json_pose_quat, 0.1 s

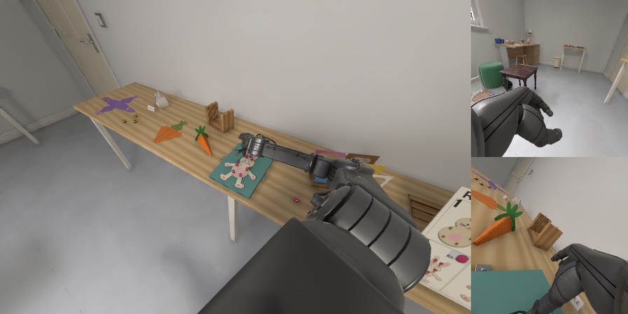R 549 -460 65, 35 -11 -93, 82 -45 36, 61, tips 13 -11 103, 13 89 104, 6 36 62, -8 34 56, -18 33 50. L 380 427 19, 56 -43 -71, -61 -79 -1, 14, tips 12 -20 105, 13 -58 105, 6 -37 62, -8 -34 55, -18 -33 50. Base. Head -40 46. Camera 113 -52 606, 53 -45 -72, -64 -77 0
{"right": {"position": [0.549, -0.460, 0.065], "rotation": [0.138, 0.842, 0.507, 0.124], "gripper": 0.061, "thumb": [0.013, -0.011, 0.103], "index": [0.013, 0.089, 0.104], "middle": [0.006, 0.036, 0.062], "ring": [-0.008, 0.034, 0.056], "little": [-0.018, 0.033, 0.050]}, "left": {"position": [0.380, 0.427, 0.019], "rotation": [0.120, 0.875, -0.299, 0.362], "gripper": 0.014, "thumb": [0.012, -0.020, 0.105], "index": [0.013, -0.058, 0.105], "middle": [0.006, -0.037, 0.062], "ring": [-0.008, -0.034, 0.055], "little": [-0.018, -0.033, 0.050]}, "base": [0.000, 0.000, 0.000], "head": [-0.699, 0.804]}

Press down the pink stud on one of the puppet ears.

{"right": {"position": [0.550, -0.477, 0.057], "rotation": [0.139, 0.842, 0.506, 0.124], "thumb": [0.013, -0.012, 0.103], "middle": [0.006, 0.037, 0.061], "ring": [-0.009, 0.034, 0.055]}, "left": {"thumb": [0.013, -0.020, 0.105], "index": [0.012, -0.057, 0.105], "middle": [0.005, -0.037, 0.061], "little": [-0.017, -0.033, 0.050]}, "head": [-0.698, 0.804]}
